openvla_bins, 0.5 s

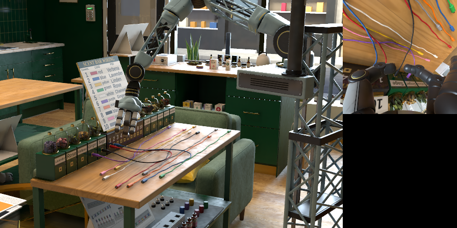R -195 98 2241, -14 98 -15, 4 -14 -99, 17, tips 0 -21 158, 30 124 157, 0 19 160, -30 124 157. Base. Camera 1569, 2 -98 -22

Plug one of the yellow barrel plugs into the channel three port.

121 137 87 152 62 124 29 128 128 128 128 128 128 128 128 128 128 128 128 128 128 128
